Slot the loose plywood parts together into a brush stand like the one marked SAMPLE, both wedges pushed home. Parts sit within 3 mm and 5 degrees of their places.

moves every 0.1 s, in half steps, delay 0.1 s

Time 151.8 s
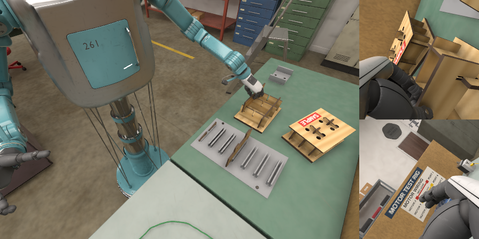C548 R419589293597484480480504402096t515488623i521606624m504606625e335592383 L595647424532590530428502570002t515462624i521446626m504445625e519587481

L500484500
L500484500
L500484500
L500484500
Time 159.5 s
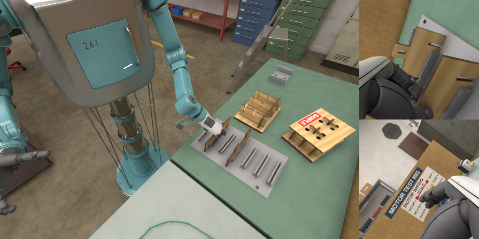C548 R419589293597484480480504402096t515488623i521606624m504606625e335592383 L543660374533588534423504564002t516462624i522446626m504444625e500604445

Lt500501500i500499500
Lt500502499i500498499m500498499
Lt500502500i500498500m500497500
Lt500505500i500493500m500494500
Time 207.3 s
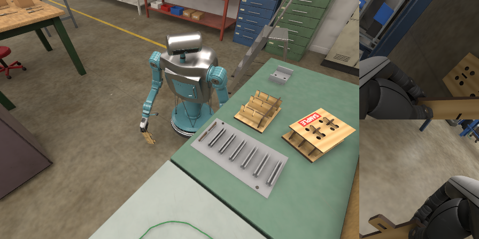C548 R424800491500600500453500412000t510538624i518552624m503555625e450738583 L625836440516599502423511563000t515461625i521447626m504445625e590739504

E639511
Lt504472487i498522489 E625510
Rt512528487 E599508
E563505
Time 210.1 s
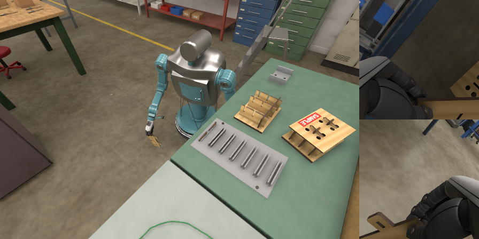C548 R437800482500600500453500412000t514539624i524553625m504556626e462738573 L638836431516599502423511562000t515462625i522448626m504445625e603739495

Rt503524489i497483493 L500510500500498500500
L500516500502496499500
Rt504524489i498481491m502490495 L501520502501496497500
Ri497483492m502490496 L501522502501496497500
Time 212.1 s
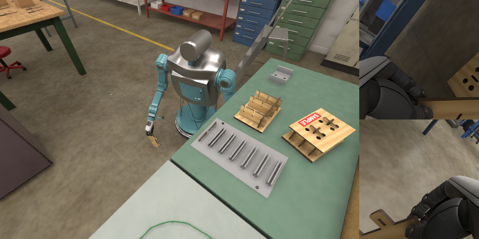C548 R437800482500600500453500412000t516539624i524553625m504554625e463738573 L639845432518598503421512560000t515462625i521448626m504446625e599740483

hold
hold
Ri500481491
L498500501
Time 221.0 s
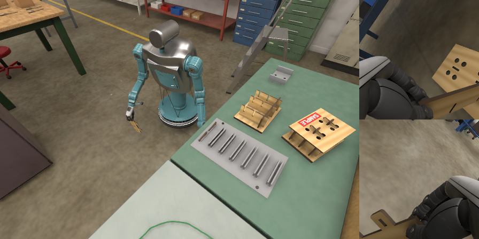C548 R386800527500600500453500412000t515539624i521554625m503554625e414738617 L569847494508599511420499560000t515462625i521447626m504447624e543741545

B488446500
B486441500
B485438500
B484436500
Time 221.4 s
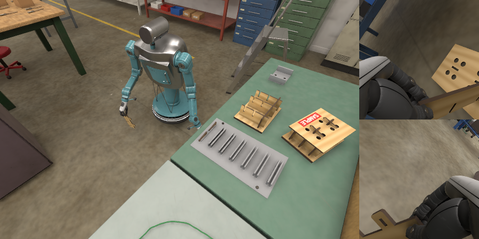C548 R367800544500600500453500412000t515539624i520554625m503554625e396738633 L550847510508599511420499560000t515462625i521447626m504447624e526741561

B484435500
B484435500
B485436500
B486439500
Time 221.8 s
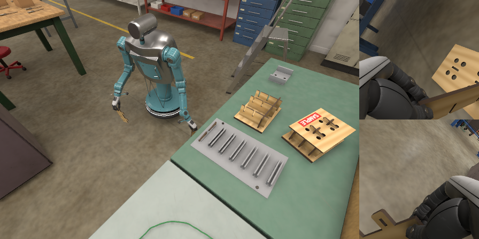C548 R345800563500600500453500412000t515539624i520554625m503554625e374738652 L528847530508599511420499560000t515462625i521447626m504447624e504741581

B487444500
L500502500 B488450500
B490457500
B492465499
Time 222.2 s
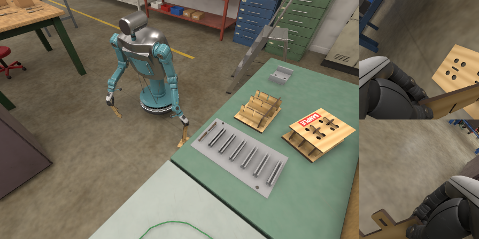C548 R327800579500600500453500412000t515539624i520554625m503554625e354738669 L510847546508599511420499560000t515462625i521447626m504447624e484741598

B494474499
B496483500
B498492501
hold
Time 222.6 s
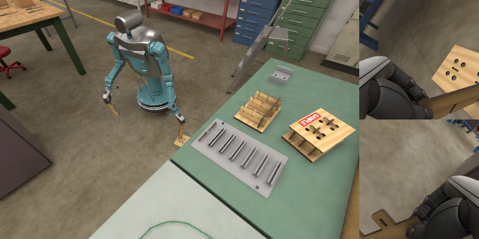C548 R318800586500600500453500412000t515539624i520554625m503554625e345738678 L502847553508599511420500560000t515462625i521447626m504447624e474741606

Lt503462479m501505498
hold
hold
R504506502 L505498497498498501500
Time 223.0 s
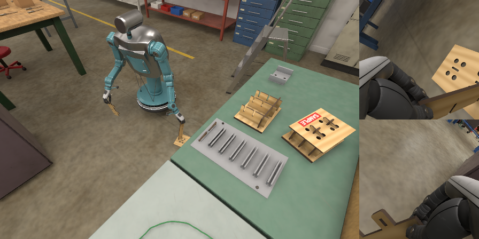C548 R319800586500600500453500412000t515539624i520554625m503554625e344738678 L502847553508599511420499560000t515462625i521447626m505447625e474741606

R509512504499500498500t505531485i499476487m502489494 L510498494496496498500
R512518504498500497500t505533484i499475486m502488494 L515498490492496495500
R513520506498500497500t505533483 L519496488490494495500
R513522506498500497500m500487493 L520494487490494495500
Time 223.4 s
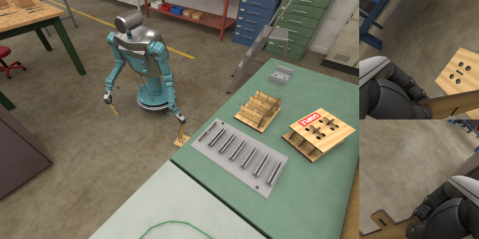C548 R320803587501600499453500412000t515539624i521554625m505554625e345738678 L504846551510599507418504558000t514462624i521448626m505446625e474741605

R514522508498500497500t506533483 L517492489491494496500
R514522508498500497500 L511480495493496497500
R514522508500500496500m503489494 L503470498t506463480m499509496e512492530
R513522506 L488470500500506500500e521488534
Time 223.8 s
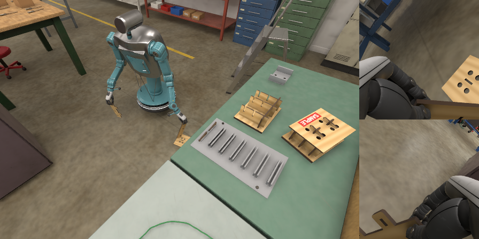C548 R323807588504600497453500412000t514539624i520553625m502553625e347738679 L507843549513599502416509554000t511460624i521449625m505442626e474741606

R515522505498500497500 L471476499500516504500t509465481m500514494e528486532
R515520505498500497500 L451484500502526506500e533484529
R514522508498500497500 L437488502502532506500t511465481m500515493e539484520
R513522506498500497500 L431492503500534507500e542484511
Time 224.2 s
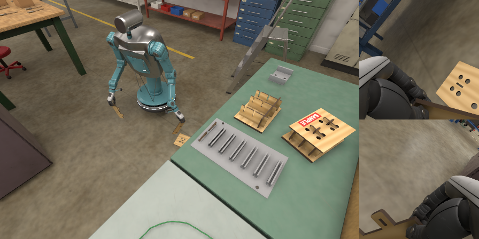C548 R326812590506600497453500412000t515539624i520553625m505554625e349738679 L500839549510599501424507565000t510460623i521450625m506442627e480738612

R513522506498500497500 L430492502501536509500e542484502
R513520506498500497500 L430492502501536509500t513464480m501515492e532488501
R513520506498500497500 L432490501501536509500e519492504
R514522508500500496500 L432490501501534509500e512494504
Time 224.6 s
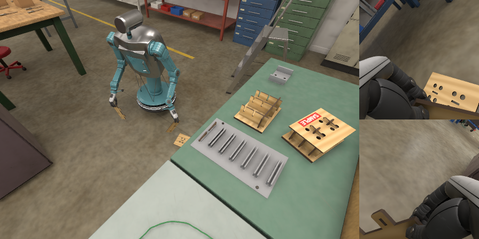C548 R330817591509599495453500412000t515539624i520553625m505554625e350738679 L484837550505600499443503582000t510460624i521449625m503442626e487735614

R513522506498500497500 L431490499501534509500e510496501
R513522506498500497500 L429492500500536507500e511496498
R513522506498500497500 L432492501500536507500t514464480e512498493
R515520505498500497500 L432490501501536509500e512498490
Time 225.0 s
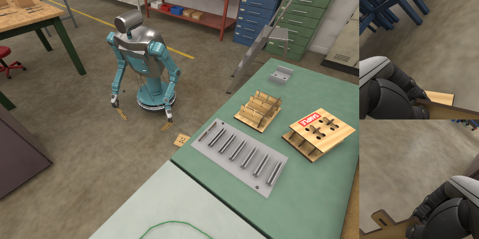C548 R332821592512599494453500412000t515539624i520553625m505554625e351738678 L469835550500600499466501594000t510460624i521449625m503443626e490734615

R516522506498500497500 L431490499501534509500e510498486
R514522508 L431490499501534509500e509500480
R513520506500500496500 L431492499501536509500e508502476
R510518505 L432492501500536507500e509502473
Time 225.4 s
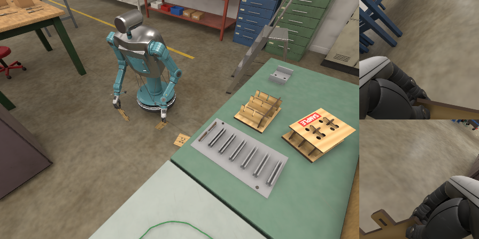C548 R336826594514599493453500412000t515539624i520553625m505554625e352738678 L454833550494600501491499600000t511460624i521449625m503443626e492734612

R508516505499500498500 L432490501502534506500e507504467
R507508503 L429490500503534508500t515464480e507504462
Rt507534482m500488493 L429490500501536509500e505504456
R500500500 L432490501501536509500
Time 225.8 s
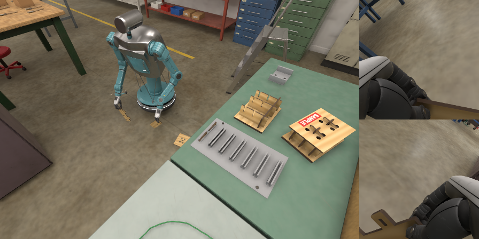C548 R337829594515599492453500412000t515539624i520553625m505554625e352739677 L439831550489599504517498599000t512461624i521449626m503443626e493735605

L433492500501534509500
L440494498503530508500
L448492500502526506500
L464494499500520504500
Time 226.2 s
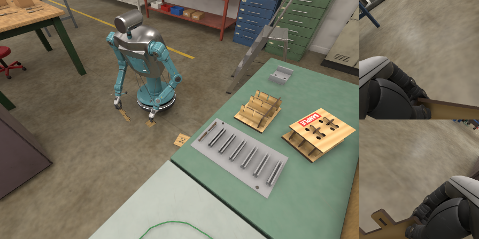C548 R337829594515599492453500412000t516539624i521553625m507554625e352739677 L426830550485599507540499592000t513461624i521448626m503444626e493736596

Rm498487493 L478496499501512502500
L490498499
Lt515463479
Rm502491495
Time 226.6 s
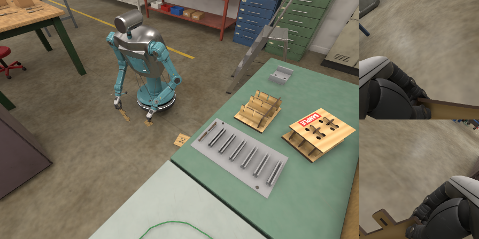C548 R337829594515599492453500412000t515539624i520553625m502553625e352739677 L422829550485599508547500588000t513461624i521448626m503444626e492736591

Rm502493496
B500501500
Rm501490495 B496505500
B489512501
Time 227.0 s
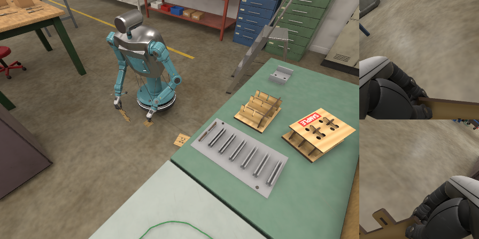C548 R338829594515599492453500412000t516539624i520554625m503554625e352739677 L422829550485599509547500588000t515461624i521448626m503445625e492736591

L500500500498500501500i498529484 B480521502
B472529502
B466536502
Lt510463479i499529484m501509495 B462541503
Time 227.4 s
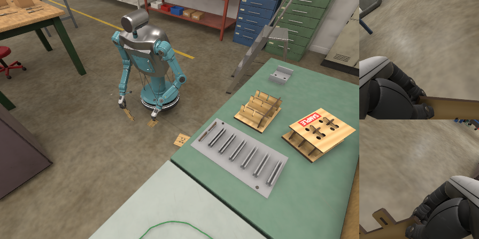C548 R349829597515599492454500411000t516539624i520554625m503553625e363739679 L433829553485599508546500589000t518461624i520447626m504447624e503736594

Lt503464480m501504498 B458544503
Lt497469483i499528485m500502499 B456546503
Lt487476487i499524488 B456546503
Lt483483491i499518490 B457545503
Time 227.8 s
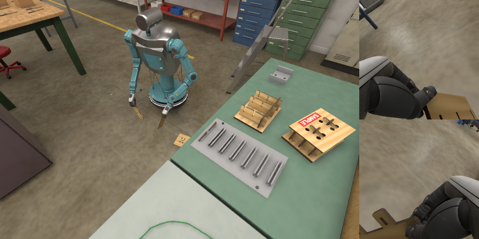C548 R378829604515599492454500411000t516539624i520554625m503553625e388739686 L463829561485599508546500589000t538443615i519457622m504455620e529736602

B460542503
B465538502
B471532502
B477524502
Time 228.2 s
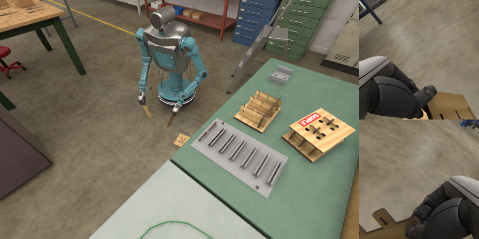C548 R402829610515599492455500411000t516539624i520554625m503553625e413739692 L487829568484598507545500589000t539443616i520457623m504456620e554736610

B484516501
B493508500
L500500500 B500505500
B505510500
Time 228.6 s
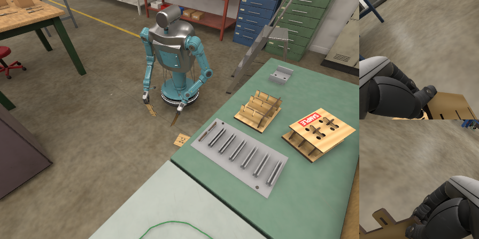C548 R411829612515599492455500411000t516539624i520554625m503553625e423739695 L496829570484598507545500590000t539443616i520457623m504456620e565736613

B508520500
Rt505534482 B511531500
B514540500
B517547499
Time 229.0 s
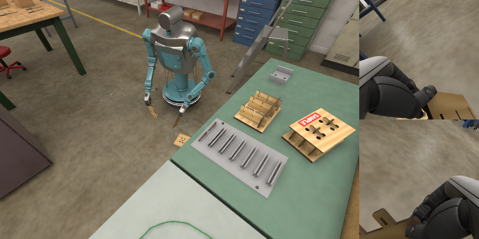C548 R416829606515599492455500411000t515539624i520554625m503553625e429739689 L501829564485599507545500590000t539443616i520457623m504456620e570736607

B519553499
B521558499
B523561500
B523562500
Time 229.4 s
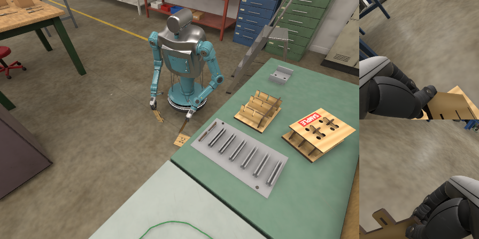C548 R435829586515599492455500411000t515539624i520554625m503554625e446739671 L520829543485599507545500589000t539443616i520457623m504456620e587736589

B523562499
B522560499
B521556499
B519551499
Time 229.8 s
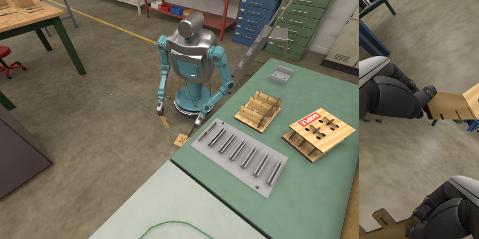C548 R455829565515599492455500411000t515539624i520554625m503554625e465739650 L540829522484598508545500589000t539443616i520457623m504456620e607736568

B517545500
B514538500
B511529500
B507519499
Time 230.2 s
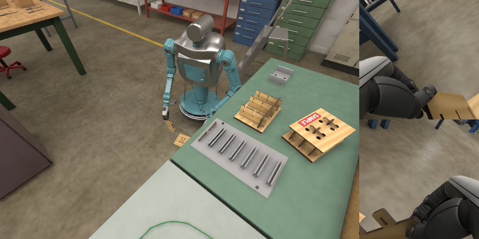C548 R468829550515599493455500411000t515539624i520554625m503554625e480739634 L553829507484598508545500589000t539443616i520457623m504456620e621736552

R500500500499500498500 B504510500
hold
hold
hold
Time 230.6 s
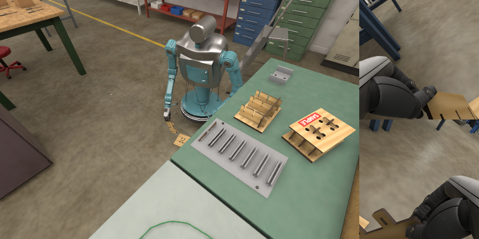C548 R471829547516598492455500411000t515539624i520554625m503554625e484739630 L556829504484598508545500589000t539443616i520457623m504456620e625736547

hold
hold
E493502
E473505
E445510
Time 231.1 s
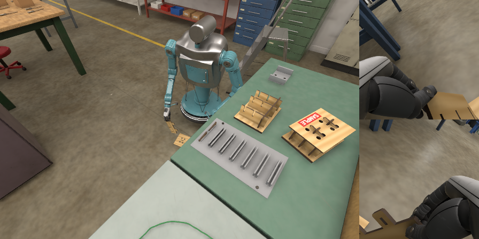C548 R471829547516598492455500411000t515539624i520554625m503554625e484739630 L556829505485599508545500589000t539443616i520457623m504456620e625736547

E413515
E385520
E362524
E348527
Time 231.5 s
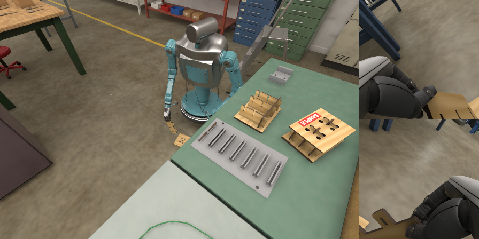C548 R471829547516598492455500411000t515539624i520554625m503554625e484739630 L556829505485599508545500589000t539443616i520457623m504456620e625736547

E342528
E346527
Rt504534482 E358524
E379521
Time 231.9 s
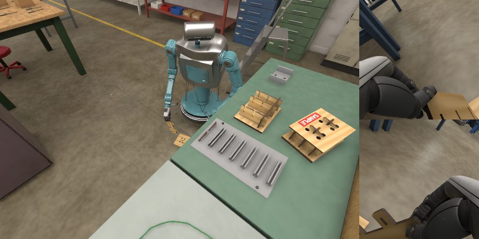C548 R471829547516598492455500411000t515539624i520554625m503554625e484739630 L556829504485599508545500589000t539443616i520457623m504456620e625736547

E407516
E440511
hold
hold
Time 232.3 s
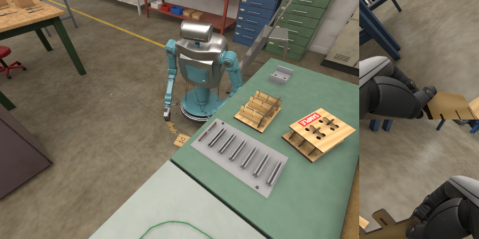C548 R471829547516598492455500411000t515539624i520554625m503554625e484739630 L556829504485599508545500589000t539443616i520457623m504456620e625736547

hold
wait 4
Rt504530486i499478489m501492496
Rt503527488i499480490m501493497
Rt503525489i499482491m501494497
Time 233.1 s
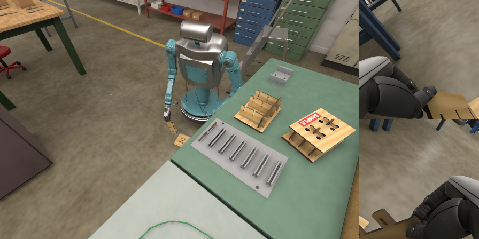C548 R471829547516598492455500411000t515539624i520554625m504554625e484739630 L556829504485599508545500589000t539443616i520457623m504456620e625736547

Rt503523490i499483492
Rt502522491i499484493
Rt502521491i497486493
Rt502521492i496488495
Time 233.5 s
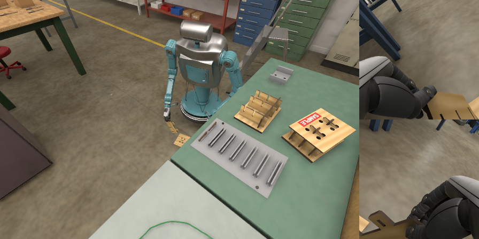C548 R471829547516598492455500411000t515539624i524553625m504555626e484739630 L556829504485599508545500589000t539443616i520457623m504456620e625736547

Rt504521492i496490495
Ri499487494
Rt506520492
Ri497488494
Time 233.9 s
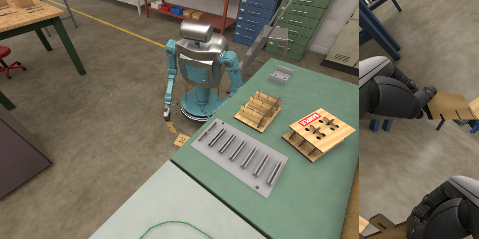C548 R471829547516598492455500411001t513538624i523553625m504556626e484739630 L556829504485599508545500589000t539443616i520457623m504456620e625736547

Ri497488495
hold
Ri499486494m500493497
hold
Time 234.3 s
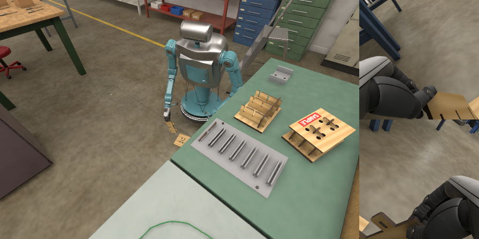C548 R471829547516598492455500411001t514539624i521554625m504555626e484739630 L556829504485599508545500589000t539443616i520457623m504456620e625736547

hold
hold
R505502497499500498500
R512506494498502496500
R522512486495502494500
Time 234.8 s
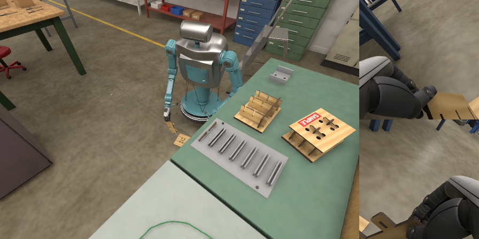C548 R471829547516598492455500411001t514539624i521554625m504555626e484739630 L556829504485599508545500589000t539443616i520457623m504456620e625736547

R528516484494502492500
R531516482494502492500
R533516481495504491500t506520492
R533516481495504491500
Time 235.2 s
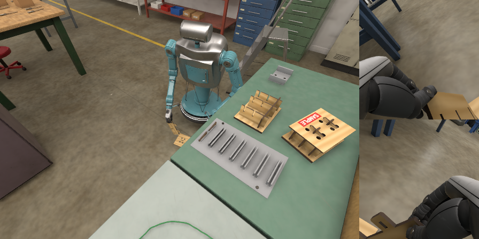C548 R477832544521597488453499412001t514539624i521554625m504555626e485740626 L556829504485599508545500589000t539443616i520457623m504456620e625736547

R533516481494502492500
R532518484494502492500
R531518482494502492500
R529518483494504492500
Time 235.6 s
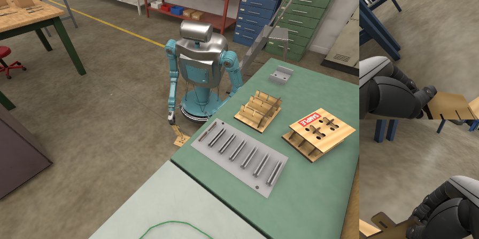C548 R484836540527595483451498413001t514538624i521554625m504555626e488741621 L556829504485599508545500589000t539443616i520457623m504456620e625736547

R528516484494504492500
R519518488496502493500
R508520494
R504518498
